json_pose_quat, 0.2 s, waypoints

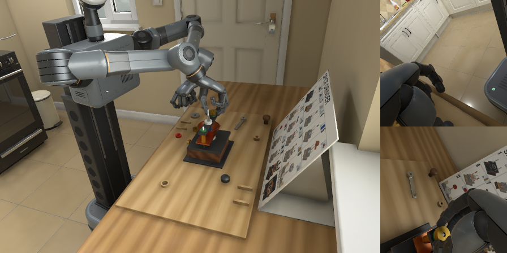R 591 -27 151, 2 -15 -99, 73 68 -9, 19, tips 17 31 123, 25 66 124, 6 66 124, -13 40 64. L 379 119 51, 0 1 -100, 33 94 1, 30, tips 17 -15 108, 27 -78 109, 6 -44 74, -13 -40 66. Base. Camera 1004 -778 610, -48 71 -52, 85 53 -7
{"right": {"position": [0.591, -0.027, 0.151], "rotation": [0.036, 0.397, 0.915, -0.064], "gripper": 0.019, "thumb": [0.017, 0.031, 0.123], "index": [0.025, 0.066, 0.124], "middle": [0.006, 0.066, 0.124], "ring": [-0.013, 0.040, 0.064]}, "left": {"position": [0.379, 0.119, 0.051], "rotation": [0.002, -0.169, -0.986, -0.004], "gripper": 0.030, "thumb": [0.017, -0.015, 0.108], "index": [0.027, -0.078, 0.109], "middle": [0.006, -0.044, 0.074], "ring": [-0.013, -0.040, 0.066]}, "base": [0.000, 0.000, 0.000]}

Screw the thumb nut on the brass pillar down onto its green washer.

{"right": {"position": [0.592, -0.024, 0.152], "rotation": [0.056, 0.669, 0.740, -0.043], "gripper": 0.005, "thumb": [0.019, 0.043, 0.119], "index": [0.025, 0.060, 0.122], "middle": [0.006, 0.058, 0.121], "ring": [-0.013, 0.040, 0.059]}, "left": {"position": [0.379, 0.119, 0.052], "thumb": [0.017, -0.014, 0.108], "middle": [0.006, -0.044, 0.075]}}
